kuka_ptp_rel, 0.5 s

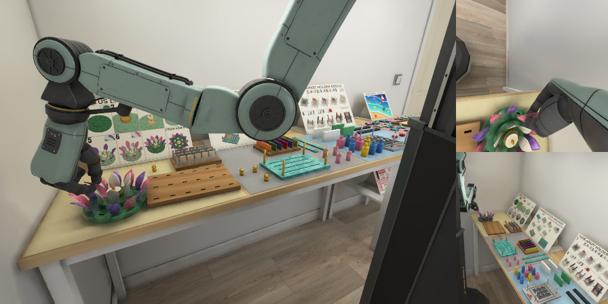R joints -13 19 92 -1 -94 -76, 621 87 123, 22 -56 -80, 19 83 -53, 0, tips 20 46 148, 22 66 150, 8 54 76, -14 52 67. Torso joints 832. Base. Camera 209 425 357, 24 -90 -36, -97 -25 -2

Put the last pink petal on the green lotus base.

PTP_REL {A1 0.55, A2 0.52, A3 -7.63, A4 3.17, A5 6.61, A6 -11.23}
